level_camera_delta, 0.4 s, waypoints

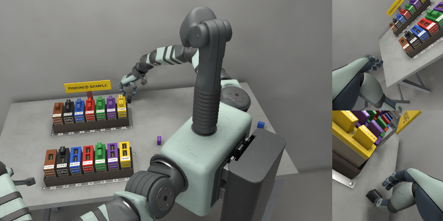R -184 970 1285, 0 100 0, -99 0 14, 30, tips 13 18 104, 20 60 106, 6 61 105, -8 34 55. L -446 800 588, 0 100 1, 41 1 -91, 81, tips 13 27 93, 18 -105 93, 4 -106 95, -11 -106 91. Base. Camera 1873, 0 64 77, 100 0 0

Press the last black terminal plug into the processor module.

R500505500500501500498t500502500i500498500m500498500r500500500 L500500500t500500499i500499500m500500500r500500500 B500500500
